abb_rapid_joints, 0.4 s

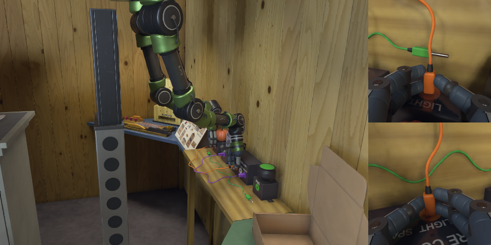R joints -29 16 60 -23 -90 -59, 487 -10 875, -1 24 -97, -1 97 24, 9, tips 0 -13 145, 12 13 146, -12 13 146. L joints 10 7 73 -26 -75 -97, 485 310 875, -1 -24 -97, 4 97 -24, 9, tips 0 13 145, 12 -13 147, -12 -12 146. Torso joints 831. Base. Camera -124 -1314 1516, 25 93 -28, 97 -25 1
T_ROB_R: MoveAbsJ [-28.8,16.4,60.3,-22.5,-89.9,-59.1], vmax, fine, tool0;
T_ROB_R: g_MoveTo 9.0;
T_ROB_R: Set_thumb [0.0,-13.4,144.8];
T_ROB_R: Set_index [11.5,12.7,146.2];
T_ROB_R: Set_middle [-11.5,12.6,146.3];
T_ROB_L: MoveAbsJ [10.3,6.9,73.1,-26.2,-75.5,-97.4], vmax, fine, tool0;
T_ROB_L: g_MoveTo 8.7;
T_ROB_L: Set_thumb [0.0,12.8,144.7];
T_ROB_L: Set_index [11.5,-13.5,146.9];
T_ROB_L: Set_middle [-11.5,-12.4,146.4];
Set_torso [830.9];
Set_base [0.0,0.0,0.0];

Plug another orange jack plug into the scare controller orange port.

T_ROB_R: MoveAbsJ [-28.1,18.5,57.3,-22.8,-88.5,-59.1], vmax, fine, tool0;
T_ROB_R: g_MoveTo 0.0;
T_ROB_R: Set_thumb [0.0,8.7,133.8];
T_ROB_R: Set_index [11.5,-4.2,139.2];
T_ROB_R: Set_middle [-11.5,-4.4,139.2];
T_ROB_L: MoveAbsJ [10.0,8.8,70.6,-26.2,-74.8,-96.6], vmax, fine, tool0;
T_ROB_L: g_MoveTo 0.0;
T_ROB_L: Set_thumb [0.0,-9.7,132.6];
T_ROB_L: Set_index [11.5,6.4,138.1];
T_ROB_L: Set_middle [-11.5,6.1,137.8];
Set_base [0.1,0.0,0.0];
